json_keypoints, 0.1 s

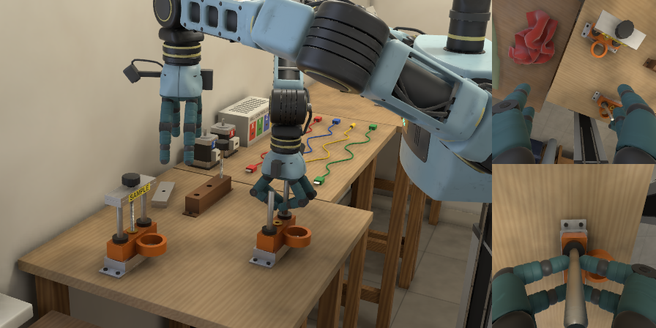R 344 -77 925, 0 1 -100, -91 41 1, 7, tips 19 -11 109, 19 12 108, -19 7 106, -19 -7 106. L 524 111 1131, 0 0 -100, 0 -100 0, 112, tips 19 66 131, 19 -66 131, -19 -66 131, -19 66 131. Base. Camera 404 1100 1477, 1 -93 -36, -100 -3 4
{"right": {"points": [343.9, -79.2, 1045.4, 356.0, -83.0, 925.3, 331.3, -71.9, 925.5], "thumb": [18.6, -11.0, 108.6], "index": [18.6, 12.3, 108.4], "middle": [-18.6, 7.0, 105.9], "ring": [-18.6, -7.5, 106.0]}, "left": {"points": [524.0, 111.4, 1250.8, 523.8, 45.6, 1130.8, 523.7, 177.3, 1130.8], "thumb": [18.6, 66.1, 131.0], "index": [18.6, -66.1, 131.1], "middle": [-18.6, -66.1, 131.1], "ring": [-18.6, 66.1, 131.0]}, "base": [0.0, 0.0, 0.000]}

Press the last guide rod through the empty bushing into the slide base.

{"right": {"points": [343.9, -79.1, 1040.0, 352.8, -81.5, 919.9, 334.6, -73.4, 920.1], "thumb": [18.6, -7.7, 106.2], "index": [18.6, 7.4, 105.0], "middle": [-18.6, 6.4, 105.0], "ring": [-18.6, -6.9, 105.1]}, "left": {"points": [524.3, 111.5, 1250.7, 523.9, 45.6, 1130.8, 523.9, 177.3, 1130.7]}, "base": [-0.1, 0.0, 0.000]}
